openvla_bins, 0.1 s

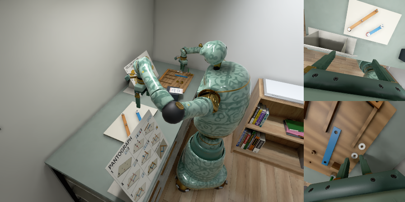R 330 -348 1850, -1 78 63, -34 -59 73, 30. L -47 -8 952, -1 78 63, 42 -57 71, 110. Base. Camera 937, 1 -78 -63

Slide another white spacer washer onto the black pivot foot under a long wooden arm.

128 130 131 128 128 128 69 128 128 128 128 128 128 255 128 128 128
